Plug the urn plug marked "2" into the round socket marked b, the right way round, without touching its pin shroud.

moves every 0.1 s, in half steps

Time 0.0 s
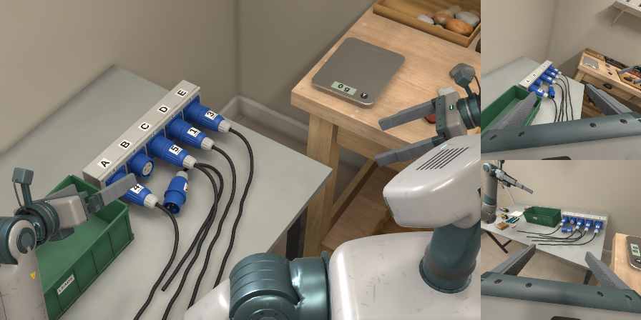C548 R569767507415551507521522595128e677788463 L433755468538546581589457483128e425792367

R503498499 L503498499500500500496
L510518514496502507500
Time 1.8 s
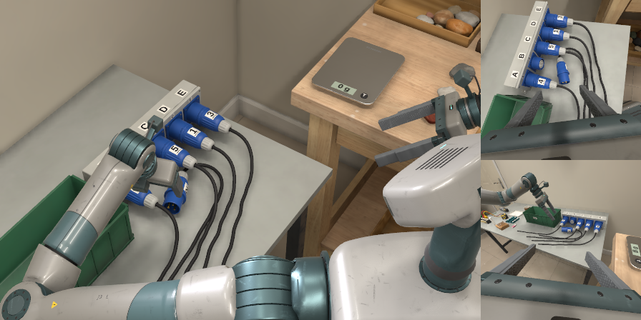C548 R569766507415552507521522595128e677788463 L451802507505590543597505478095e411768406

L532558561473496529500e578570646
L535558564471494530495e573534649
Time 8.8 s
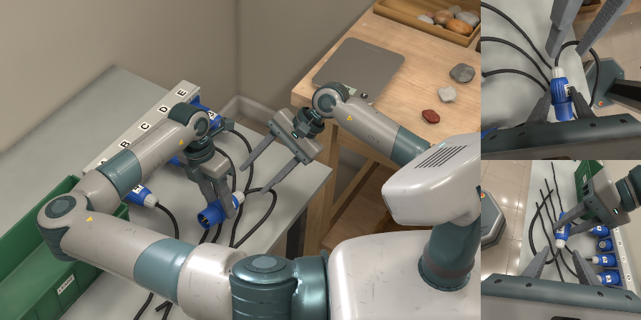C548 R504812520438576480433462564061e613778483 L487823507524596489571475434048e422756444

R503496497
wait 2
R495514496492502504500
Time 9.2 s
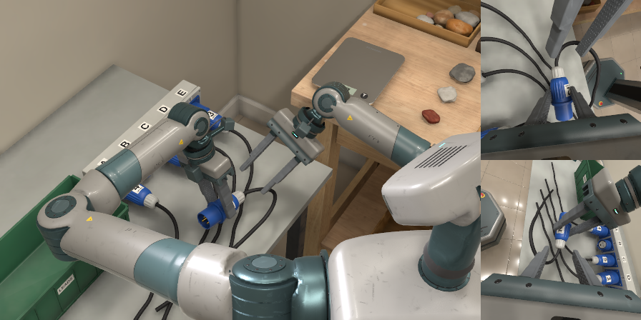C548 R504812520438576480433462564061e613778483 L487823507524596489571475434048e422756444

R485532493487502508488
R476542490485502508500 L503498499
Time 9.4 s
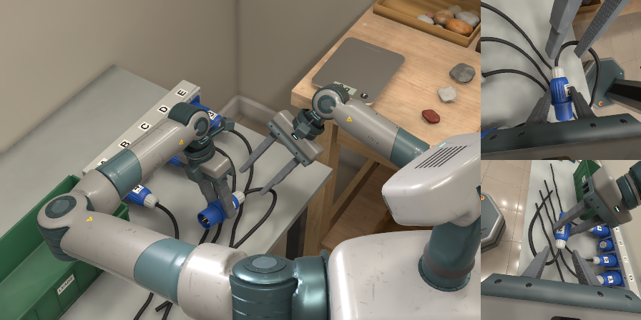C548 R503814520436574478434463565048e612779483 L487823507524596489571475434048e422756444

R472540489489502507500
R471534486494502504497
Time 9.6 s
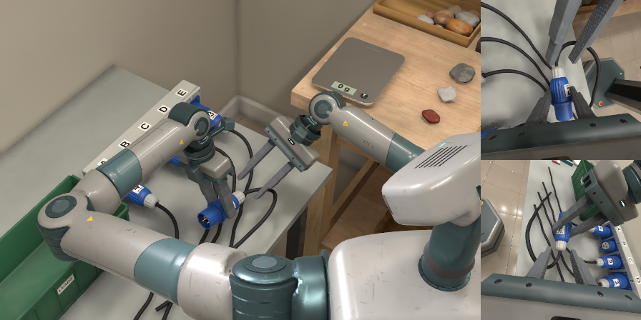C548 R501818519435571475435464567049e610781481 L487823507524596489571475434048e422756445

R475532487499500502494
R473528487 L503496497
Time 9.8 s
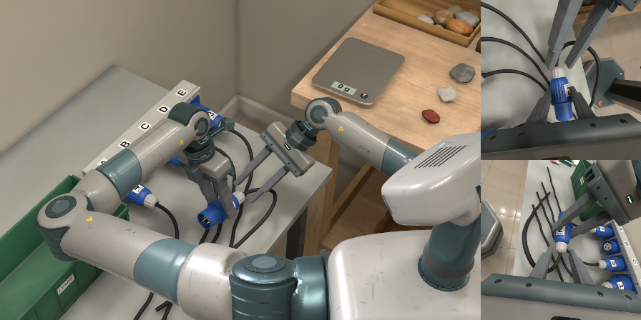C548 R498821518434571475436464568043e608782480 L487823507524596489571475434048e422757445

R477524488
R484516491
